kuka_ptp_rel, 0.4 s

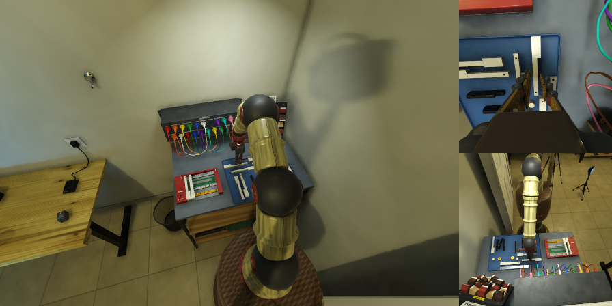R joints 27 32 31 80 0 36 -98, 589 -280 68, 0 0 -100, 95 -32 0, 21. Torso joints 276. Base. Camera 44 145 963, 54 -35 -77, -55 -84 0

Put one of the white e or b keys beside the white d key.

PTP_REL {A1 0.11, A2 1.19, A3 0.46, A4 -0.53, A5 0.01, A6 -1.11, A7 -0.12}
